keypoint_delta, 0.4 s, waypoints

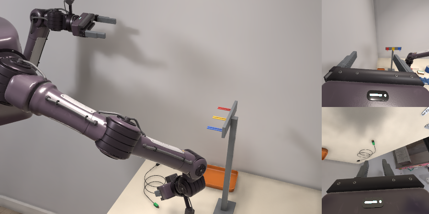R 13 870 961, -41 69 59, -84 -4 -54, 40. L -198 368 1293, 97 7 -21, -22 18 -96, 110. Camera 987, 0 48 88, 100 0 0

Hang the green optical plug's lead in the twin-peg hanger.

R501552518486495500493501489 L500501502501499499501499499
